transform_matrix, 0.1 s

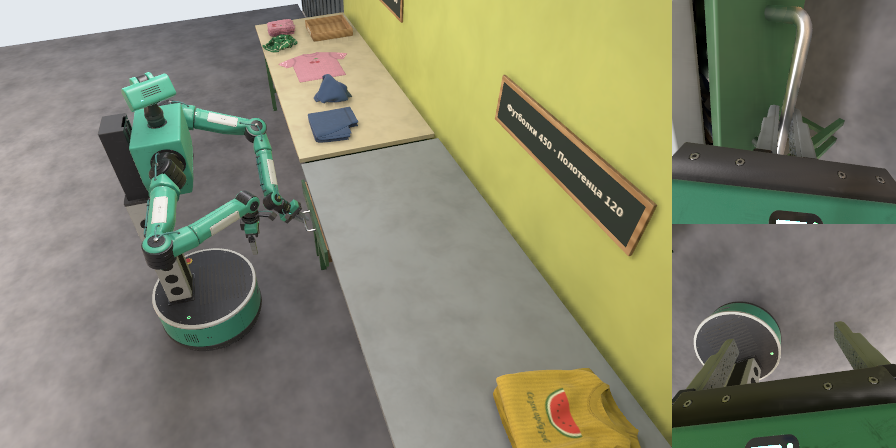R 358 -454 939, -2 0 -100, -17 -98 1, 110. L 599 -132 714, 67 0 -74, -74 -1 -67, 12. Base. Camera 435 -1908 2297, 13 73 -68, 97 -23 -6
right matrix: 0.985 -0.174 -0.016 0.358 -0.174 -0.985 -0.002 -0.454 -0.016 0.005 -1.000 0.939; gripper: 0.110
left matrix: 0.002 -0.742 0.670 0.599 -1.000 -0.006 -0.004 -0.132 0.007 -0.670 -0.742 0.714; gripper: 0.012
base: 0.000 0.000 0.000

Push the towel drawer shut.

right matrix: 0.985 -0.174 -0.016 0.358 -0.174 -0.985 -0.002 -0.455 -0.016 0.005 -1.000 0.939
left matrix: -0.015 -0.737 0.676 0.605 -1.000 0.006 -0.016 -0.133 0.008 -0.676 -0.737 0.716; gripper: 0.009
